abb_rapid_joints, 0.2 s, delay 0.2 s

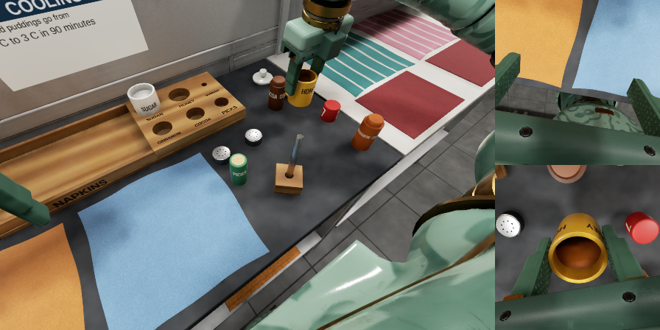R joints 101 74 -69 119 138 -126 89, 467 -358 112, 9 0 -100, 1 -100 0, 49. L joints 138 41 -94 126 155 -109 120, 389 138 181, 0 0 -100, 0 -100 0, 110. Torso joints 183. Base. Head -34 54. Camera 199 -41 384, 48 -33 -81, -57 -82 0
T_ROB_R: MoveAbsJ [101.2,74.1,-68.8,118.6,138.0,-126.5,88.6], vmax, fine, tool0;
T_ROB_R: g_MoveTo 49.4;
T_ROB_L: MoveAbsJ [138.5,40.6,-93.6,126.1,155.3,-109.4,120.0], vmax, fine, tool0;
T_ROB_L: g_MoveTo 110.0;
Set_torso [183.3];
Set_base [0.0,0.0,0.0];
Set_head [-34.4,54.4];

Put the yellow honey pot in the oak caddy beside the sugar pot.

T_ROB_R: MoveAbsJ [106.4,59.8,-71.4,108.3,140.3,-131.5,95.8], vmax, fine, tool0;
T_ROB_R: g_MoveTo 43.3;
T_ROB_L: MoveAbsJ [138.5,40.6,-93.5,126.1,155.4,-109.4,120.0], vmax, fine, tool0;
